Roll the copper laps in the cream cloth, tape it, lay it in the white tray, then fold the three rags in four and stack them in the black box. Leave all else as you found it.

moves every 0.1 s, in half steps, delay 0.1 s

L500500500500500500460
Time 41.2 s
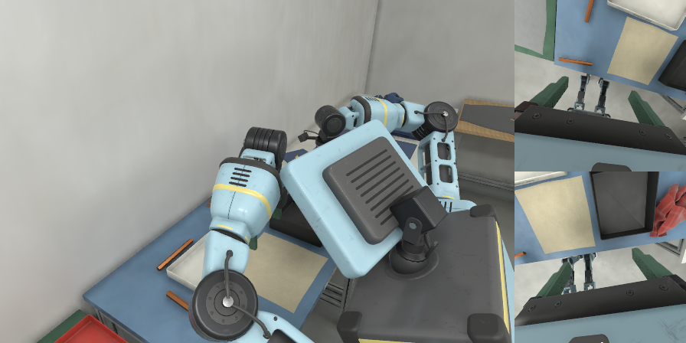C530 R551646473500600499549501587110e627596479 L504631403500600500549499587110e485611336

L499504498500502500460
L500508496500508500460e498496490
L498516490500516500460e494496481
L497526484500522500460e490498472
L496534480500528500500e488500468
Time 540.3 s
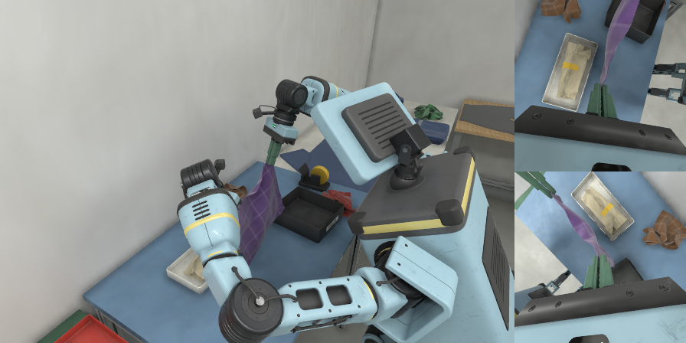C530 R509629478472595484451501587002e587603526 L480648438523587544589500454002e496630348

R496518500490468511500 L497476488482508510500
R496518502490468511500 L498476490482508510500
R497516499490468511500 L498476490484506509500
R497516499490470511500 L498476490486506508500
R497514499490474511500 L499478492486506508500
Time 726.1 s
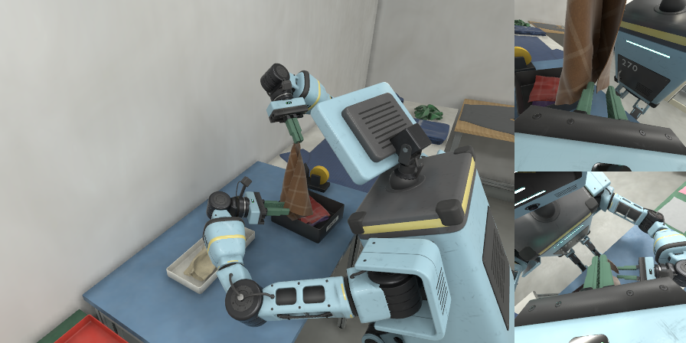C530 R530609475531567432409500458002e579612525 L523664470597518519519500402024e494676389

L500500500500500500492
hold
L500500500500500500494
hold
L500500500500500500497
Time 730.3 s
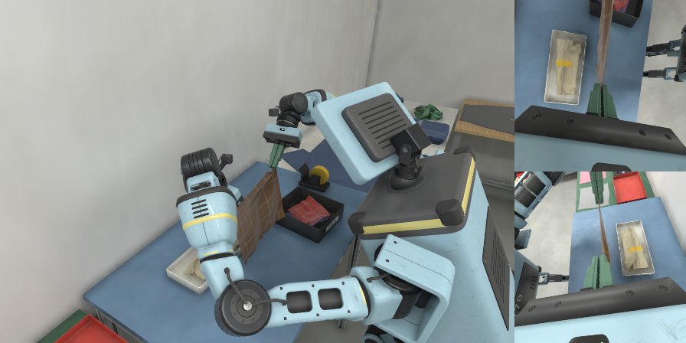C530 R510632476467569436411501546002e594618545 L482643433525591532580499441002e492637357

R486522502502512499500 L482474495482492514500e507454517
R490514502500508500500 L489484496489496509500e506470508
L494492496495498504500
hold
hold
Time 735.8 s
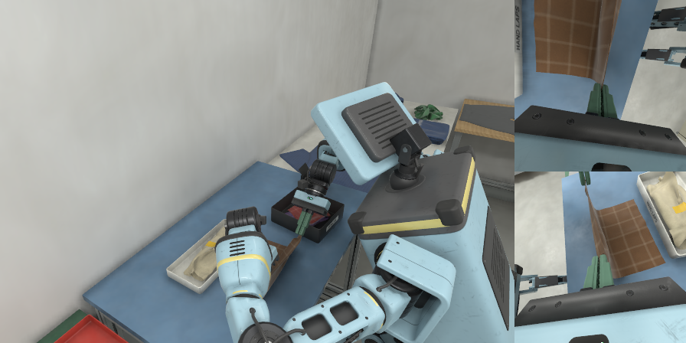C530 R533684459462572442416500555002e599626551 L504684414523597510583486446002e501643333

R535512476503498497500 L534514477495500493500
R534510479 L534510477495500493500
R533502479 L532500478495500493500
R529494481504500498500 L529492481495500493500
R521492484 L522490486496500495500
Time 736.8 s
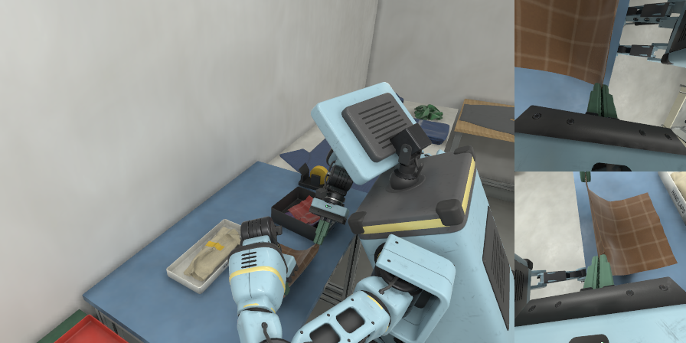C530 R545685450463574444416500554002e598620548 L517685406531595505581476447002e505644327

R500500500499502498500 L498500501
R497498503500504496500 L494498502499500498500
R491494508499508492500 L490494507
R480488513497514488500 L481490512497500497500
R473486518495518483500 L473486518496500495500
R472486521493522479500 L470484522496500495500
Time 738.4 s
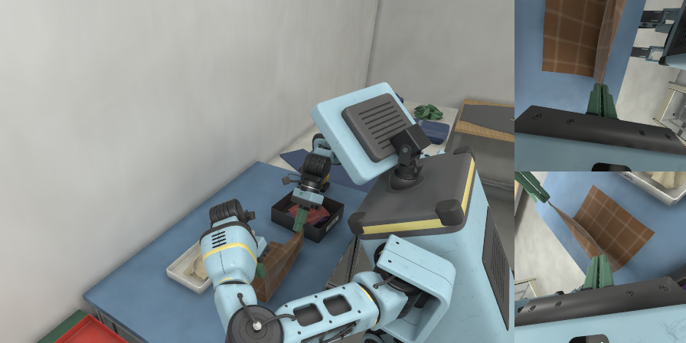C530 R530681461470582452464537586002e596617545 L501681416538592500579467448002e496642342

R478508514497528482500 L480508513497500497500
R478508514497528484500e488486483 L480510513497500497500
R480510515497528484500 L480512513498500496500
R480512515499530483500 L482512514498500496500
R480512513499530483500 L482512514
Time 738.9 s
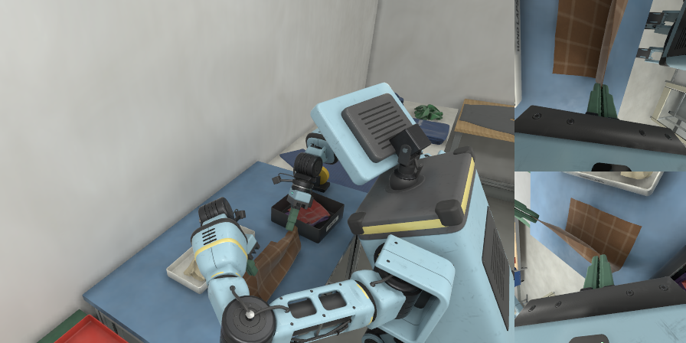C530 R524683465472586457494543590002e593615542 L495683420541591498578463449002e494643348

R480512515498528486500 L480512513497500497500
R482514514498528486500 L480512513
R480516515500530485500 L482516514498500496500
R480520513500530485500e482490477 L481520512498500496500
R480524513502528484500e478492475 L480526513496500495500
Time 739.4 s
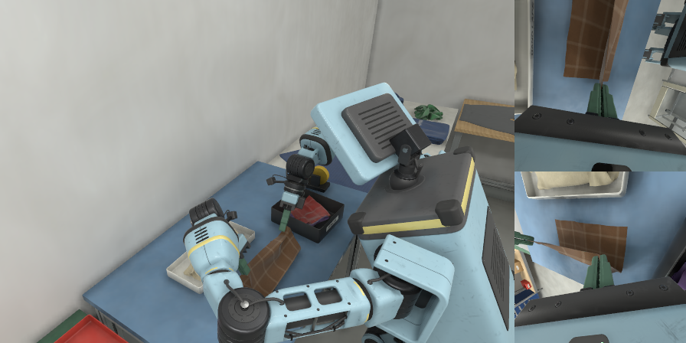C530 R519687469474590464526542587002e589614538 L490686424544590496577460450002e492644354

R480528515503530486500e478494475 L480528515
R482530514503530488500e479498476 L482530514498500496500
R483528512504526489500e479500476 L483528512498500496500
R488522507502518490500e483500481 L488522507
R492512506502512495500 L492512506497498499500
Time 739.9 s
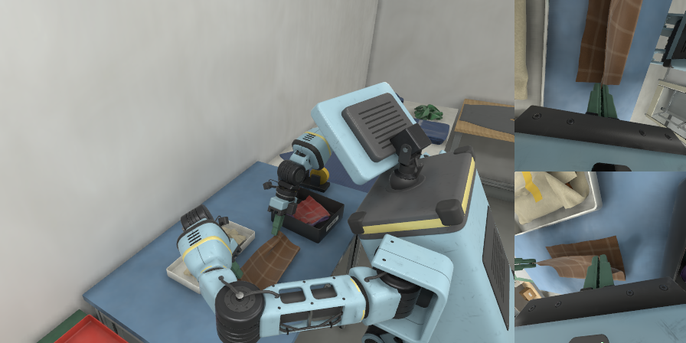C530 R514694473477594473553535577002e583613531 L485694427548588494575456451002e490647360

R497506503501508497500 L497506503
L501502502500500500500
L500500500
hold
hold
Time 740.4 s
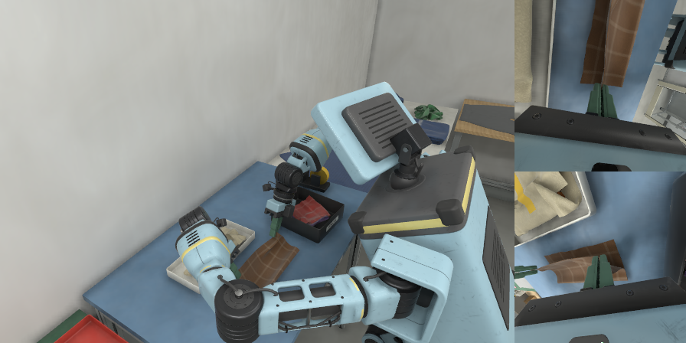C530 R512696473478594476559533574002e582613529 L484696428548587493575455452002e490648362

R498504501 L498504501
R497510503501502497500 L496508502499500498500
R494518507503506497500 L495516504
R491522508503508497500 L493524505499500498500
R491524510503508497500 L493526503
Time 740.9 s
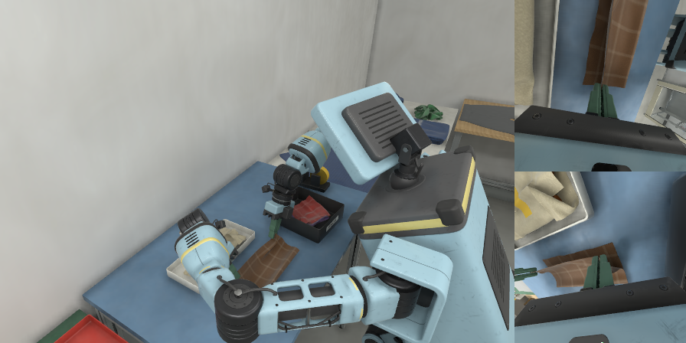C530 R511698474479595477562531572002e581614529 L483698429549587493574454452002e490649363

R491524510503508497500 L491524504
R492518508504506498500 L493518503
R495512504502504499500 L497512503499500498500
hold
R499502503 L500502500
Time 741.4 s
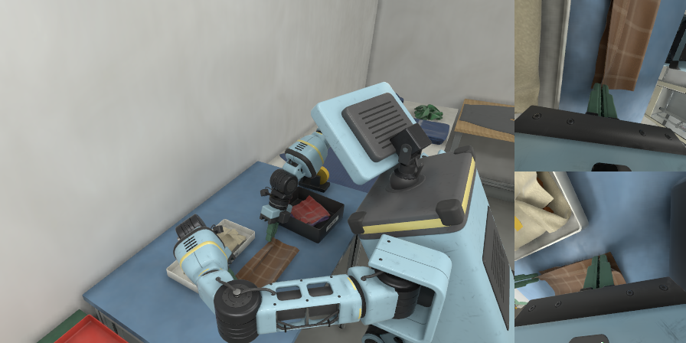C530 R510703476479596480566529570002e578616527 L481703430550586493574453452002e489651365

hold
R500500500
hold
hold
R504494498500498500500 L502492499e499490498
R507484495500496500500 L505484496e501484493
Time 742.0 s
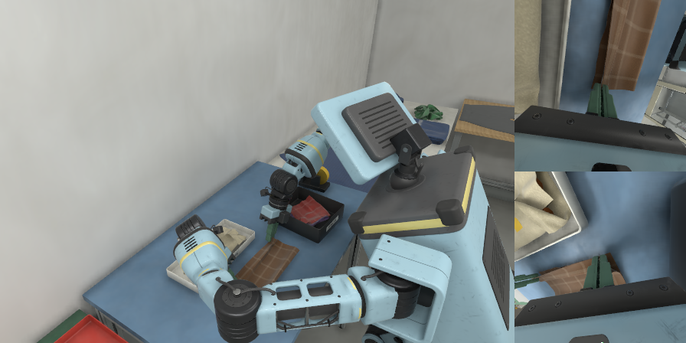C530 R509703476479596480566529570002e578616527 L481703430550586493574453452002e489652365

R510470493499494503500 L509470492501500502500
R515458489499492503500 L513462490
R520458487497488503500 L519460488501500502500
R522454486497486503500 L520456487502500504500
R527458482497484503500e524480509 L526458484502500504500
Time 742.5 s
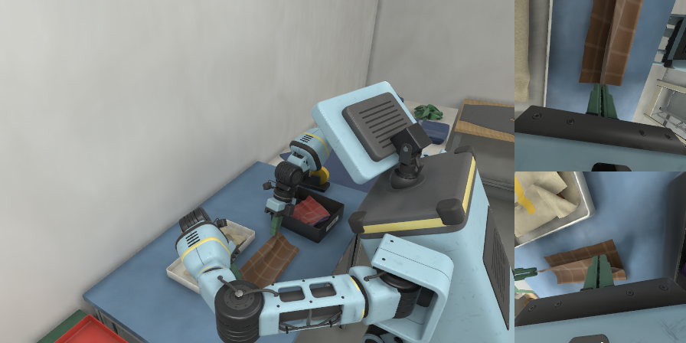C530 R513694474478595477559532574002e582612529 L485694427548587494575455451002e490647361

R528460479498482505500e525476507 L528462479502500504500
R532462478498482505500 L530464478503500503500
R532462478496482506500 L531464480504500505500
R534470477496482506500 L533470479502502506500
R535476476499482507500 L534476477504502505500e513484464
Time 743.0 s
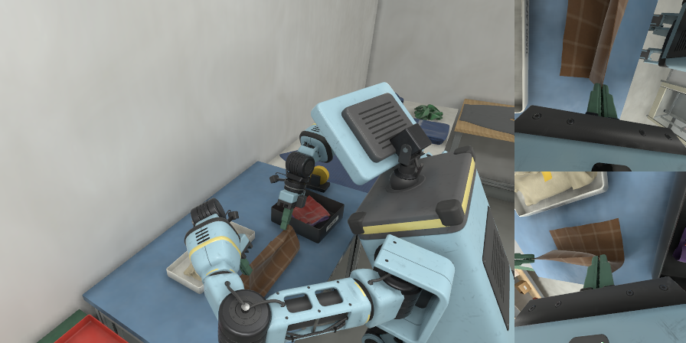C530 R522683468478593471544536582002e589607532 L493684422544590496577460450002e492644352

R540484472499482507500e518498516 L536482473504500505500
R542490471497482508500e516510521 L540488472504500505500
R541494474497482508500e512512519 L539494474504500505500
R535496476499484507500 L534496479502500506500
R520506485500490504500 L519504488502500504500
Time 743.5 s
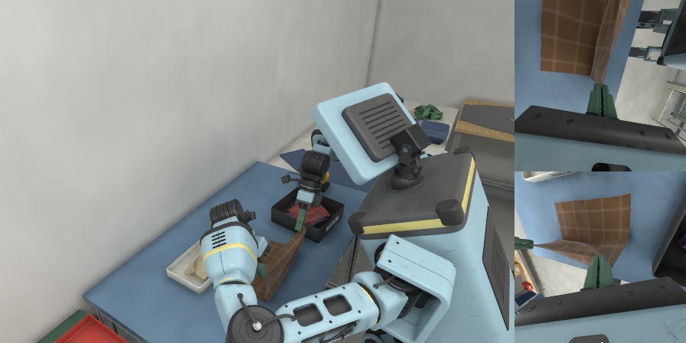C530 R533680461476591465527541587002e593607537 L503680415539592500579467448002e497642341

R501516497500498500500 L499514498500500500500
R483526512498506496500 L481524511498500496500
R472532521499512494500 L469530520496500495500
R467534525501516491500 L466532523496500495500
R465532526502520490500 L466530523496500495500
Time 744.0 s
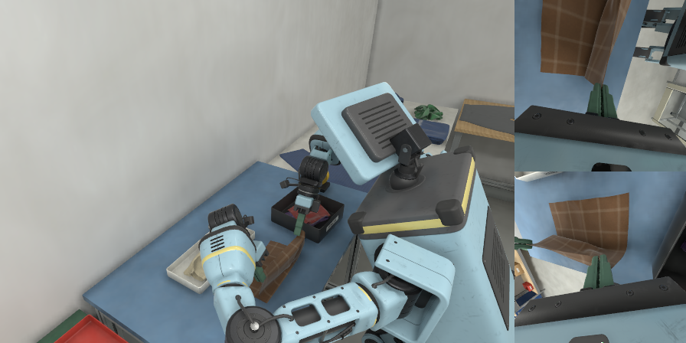C530 R530686462477591465531541586002e591610537 L500686417540592498578465449002e496644342

R465532524504522489500e479502483 L467532521497500493500
R466534523504522489500 L467534521495500493500
R466536523507524491500 L467534521495500493500
R469536524507524491500 L470534522495500493500e490508533
R469532524505522491500 L469532520496500495500
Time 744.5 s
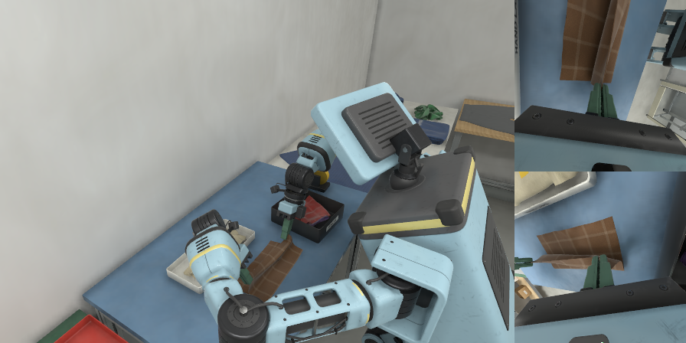C530 R521695469479594474552533579002e585613533 L492695423547588494575457450002e492647352

R470528522504520494500 L471528519496500495500
R477520517505514496500 L478520514
R483514512503508497500 L487514510499500498500
L493506505
R498502501500502500500
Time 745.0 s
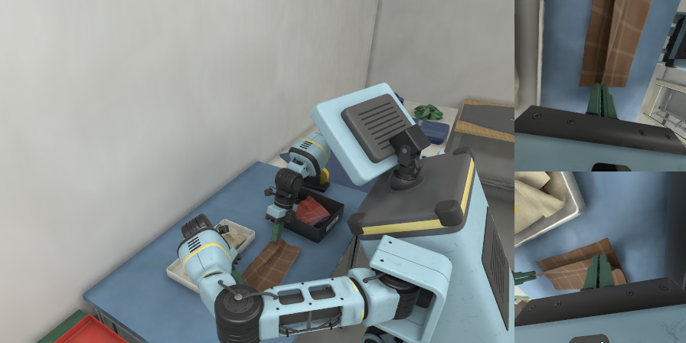C530 R514701473481596480564528572002e580616529 L486701427550586492574453451002e490650360

hold
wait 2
R498500501 L498500501
R497500503 L494500502
R492502506500502500500 L492502506
R489504509 L490504507
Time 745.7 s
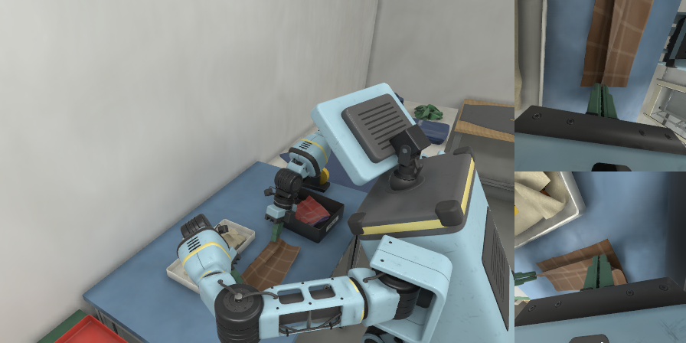C530 R514701473481596480564528572002e580617529 L485701427549587492574453451002e490650361

R487506510500502500500e497500497 L490506507
R487506510500502500500 L490508507
R489508509500502500500 L490508507
R491510508500504500500 L491510504
R490506507 L493506503
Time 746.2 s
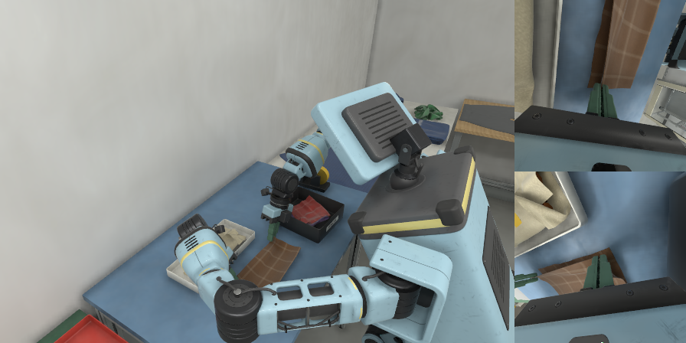C530 R511702476480596480565528570002e579618529 L482703429550586492574453451002e489650364

R493502505503502501500 L496504502
hold
hold
hold
R500502500e501512508
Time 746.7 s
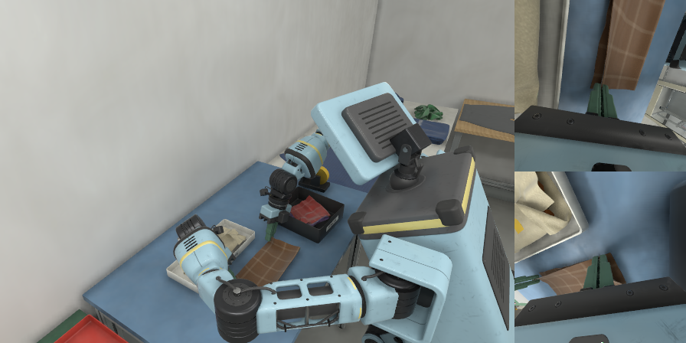C530 R509703477479596481566528569002e578618528 L481704429549587492574453451002e489651365

Re503532523
R501500502e504546529
Re503550527
Re502556525
Re503556523
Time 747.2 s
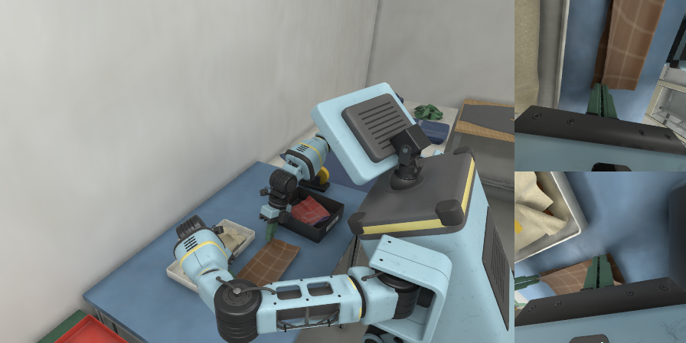C530 R509703477479596481566528569002e579627534 L482704429550587492574453451002e489651365

R499502503e503558518 Le500500500
R501502502500500500511e501552513 L498500501500500500511
R501500502e501538508 L498498501
R501498502e502522506
Re501510502
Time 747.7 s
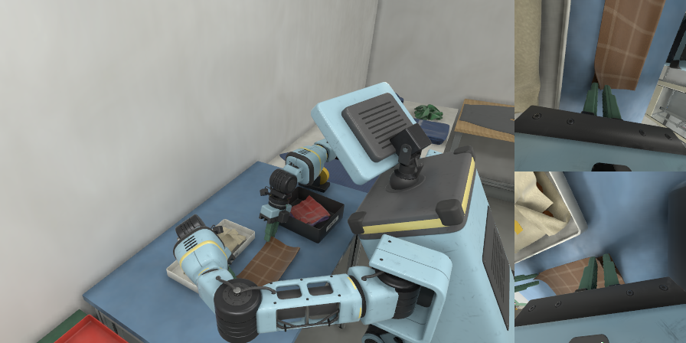C530 R509703477479596481566528569013e579641538 L481703429549587493574454451013e489651365

hold
R500498500 L498498501
R500496500 L496494500
R503490501 L494488501
R503486501 L492484501
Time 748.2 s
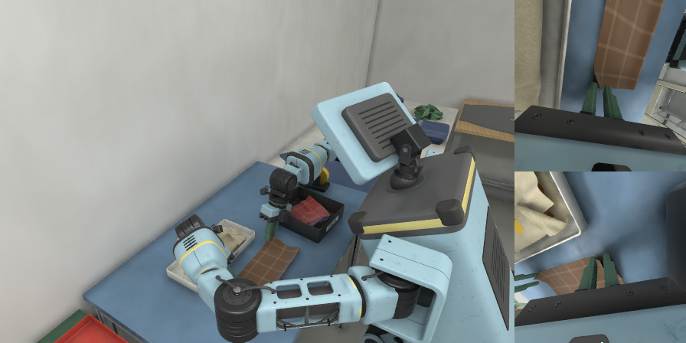C530 R509702477479596481566528569013e579642538 L481703429549587492574453451013e489650365

R503484503 L490482502
R504482505 L489480500
R503480503 L489478496504498500500
R504478500501498497500 L490474491512498502500
R502474490504496494500 L491470484519496505500
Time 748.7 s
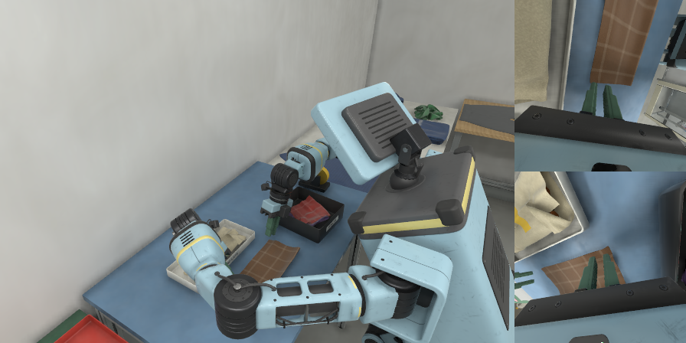C530 R510698478479596481566528570013e580640539 L478698429550587494574454451013e489649365

R498470481509494492500 L492468477527496506500
R495468469512492488500 L493466473530494504500
R493470464512490486500 L493466473530494504500
R493474457512490488500 L492466471531494506500
R491482454511490491500 L494464472531494506500
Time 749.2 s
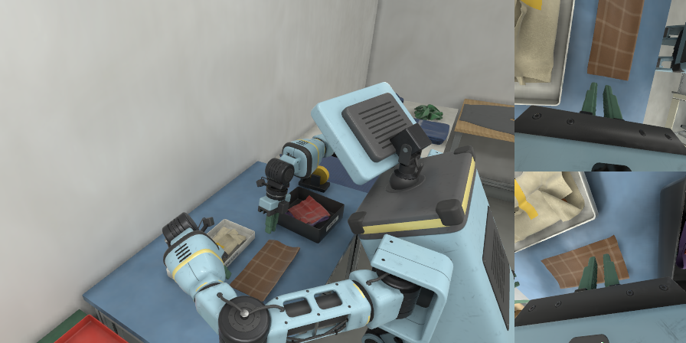C530 R510690472489599487563517576013e574634531 L476689423545588517579471446013e493647349

R489488450509492492500e467480438 L494462472531494506500e529494435
R487492449509494492500 L493462473531496506500e529492442
R488494451510494493500 L491464473530496504500
R489494455508494494500 L493468475528494503500
R490494467505494496500 L496474480521496504500
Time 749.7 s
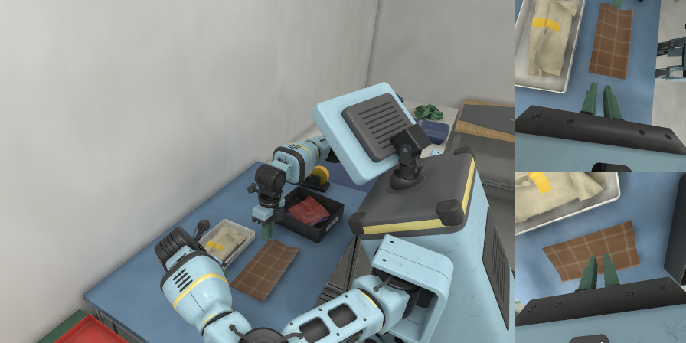C530 R507686459497600497559504581013e566630513 L474679416538582544582492444013e501647332

R494498481503496497500 L497484488514498503500
R499500492 L498492496
R499500498
hold
hold
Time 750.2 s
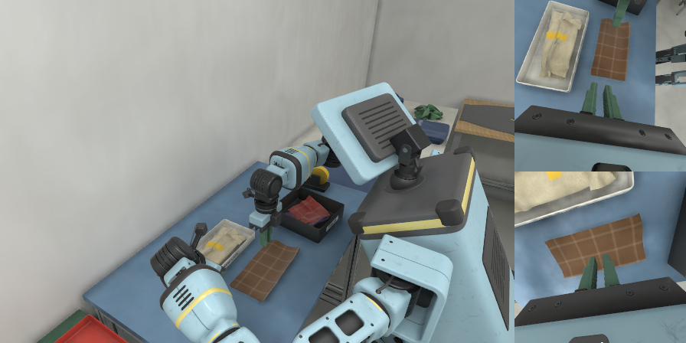C530 R506686453500600500556500583013e563630506 L473674413535577554584500445013e505647327

R499506498500500500540
R498514496500498500540
R500524496500496500540
R499532494500496500540
R499538492500496500529
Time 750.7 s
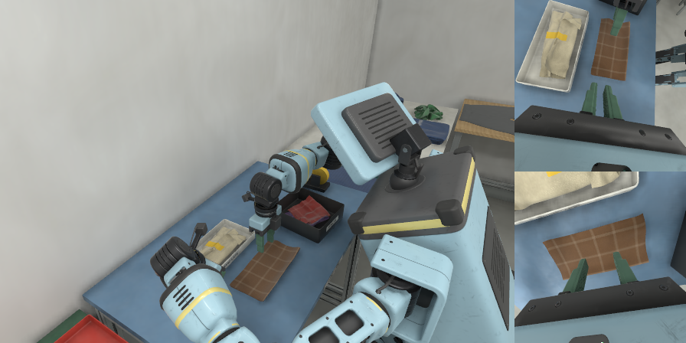C530 R506689453500600500555500584054e563632506 L473674413535577554584500445013e505647327

R498538490
R499538492500498500500
R498534496500496500500
R499532498e500510500
R499530498
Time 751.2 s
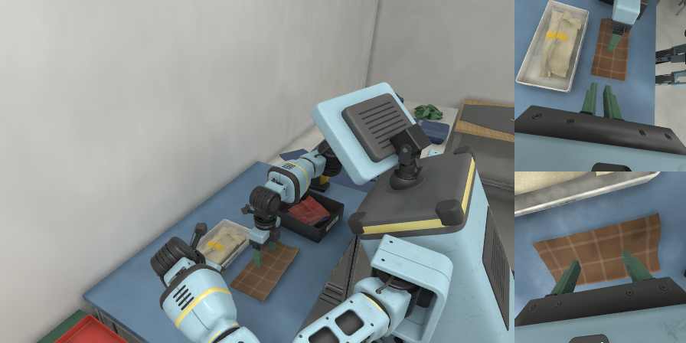C530 R505699451500600500552500585076e561638505 L473674413535577554584500445013e505647327

R501526497
R501522497
R499518498
R500514500
R500510500
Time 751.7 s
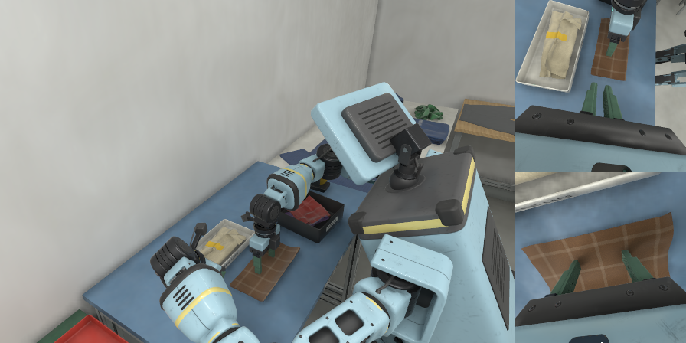C530 R505706450500600500552500585076e561641504 L473674413535577554584500445013e505647327

R500508500
R500506500
hold
hold
R500506500500500500494
hold
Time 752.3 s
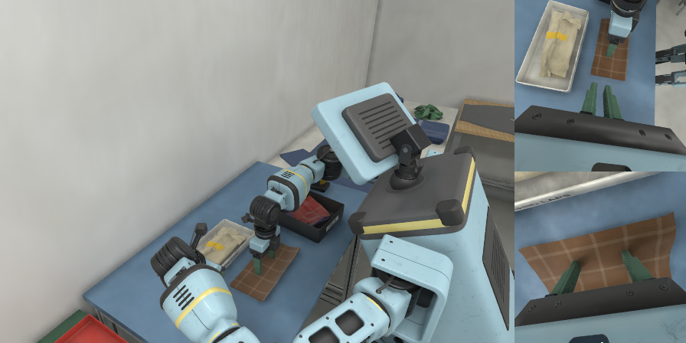C530 R505707450500600500552499585076e560642504 L473674413535577554584500445013e505647327

R500504500498500501494
R499504498498500501494
R499504498498500501494
hold
R500504500498500501494
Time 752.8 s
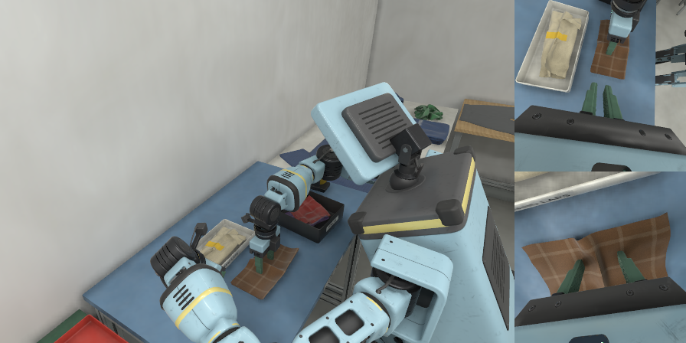C530 R505707450500600501552499585061e560641504 L473674413535577554584500445013e505647327

hold
R499504498500500500494
hold
R500504500498498501494
R500504500
